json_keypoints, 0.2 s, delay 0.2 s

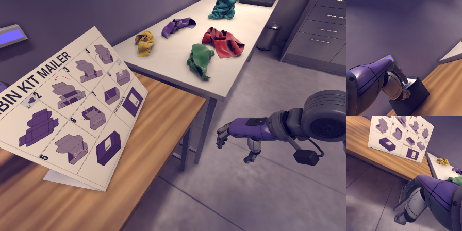R 389 -174 54, -11 1 -99, 65 76 -6, 63, tips 15 8 124, 21 86 125, 4 86 126, -12 86 122. L 668 460 81, 59 35 -72, -62 -37 -69, 16, tips 15 -31 124, 21 -62 125, 4 -60 125, -13 -62 121. Base. Head 0 49. Camera 186 0 447, 65 0 -76, 0 -100 0
{"right": {"points": [402.1, -175.5, 173.1, 362.0, -205.5, 56.4, 415.8, -142.4, 51.3], "thumb": [15.2, 8.0, 124.5], "index": [21.3, 86.0, 125.4], "middle": [4.3, 86.1, 125.7], "ring": [-12.3, 85.9, 121.5]}, "left": {"points": [596.7, 417.4, 168.1, 656.7, 453.2, 69.0, 679.0, 466.3, 93.6], "thumb": [15.0, -30.5, 124.1], "index": [21.3, -61.9, 125.1], "middle": [3.8, -60.5, 125.1], "ring": [-12.8, -61.9, 121.3]}, "base": [0.0, 0.0, 0.000], "head": [0.001, 0.860]}

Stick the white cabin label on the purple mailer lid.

{"right": {"points": [402.1, -175.6, 172.9, 362.0, -205.6, 56.3, 415.8, -142.4, 51.1], "thumb": [15.2, 7.9, 124.4], "index": [21.3, 85.9, 125.4], "ring": [-12.3, 86.1, 121.6]}, "left": {"points": [596.6, 417.3, 169.4, 661.5, 456.0, 75.7, 674.0, 463.3, 89.5], "thumb": [15.1, -36.7, 124.1], "index": [21.3, -55.4, 125.1], "middle": [3.8, -52.5, 125.2], "ring": [-12.8, -55.4, 121.3]}, "base": [0.0, 0.1, 0.000], "head": [0.003, 0.860]}
